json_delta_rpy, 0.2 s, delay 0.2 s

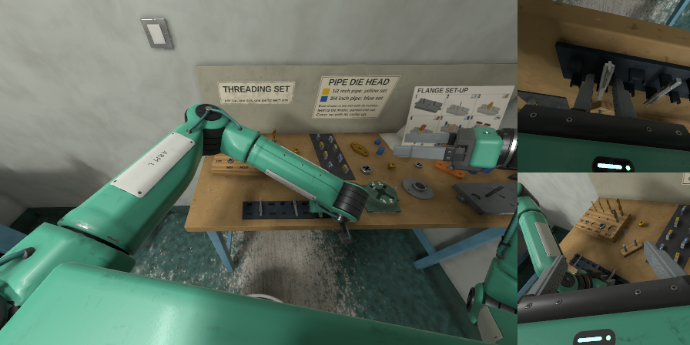R 493 -269 1170, 49 77 -41, 77 -60 -22, 110. L 484 -142 893, 48 7 -87, -17 99 -1, 26. Base. Head 9 47. Camera 133 10 1412, 67 11 -73, 16 -99 0

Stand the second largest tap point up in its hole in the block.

{"left": {"grip": 0.00}}
